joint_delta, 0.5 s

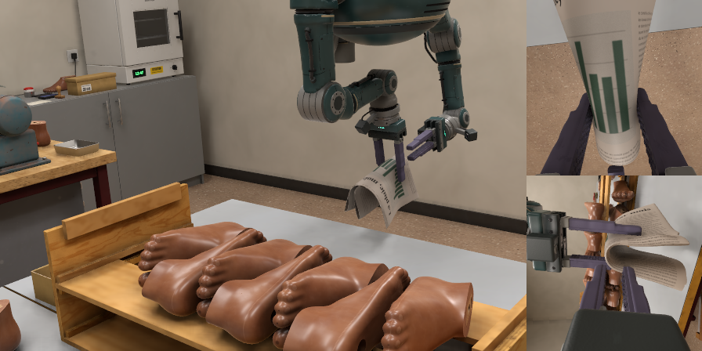R joints 14 52 -119 60 19 76 80, 19 -159 177, 1 99 -17, 0 -17 -99, 16. L joints 1 3 -90 102 1 -88 -1, 26 -76 139, 1 -18 -98, 100 -2 1, 40. Torso joints 758. Camera -797 1253 585, 66 -70 -27, -74 -67 -7

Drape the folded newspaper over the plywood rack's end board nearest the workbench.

L575703599675625502427499
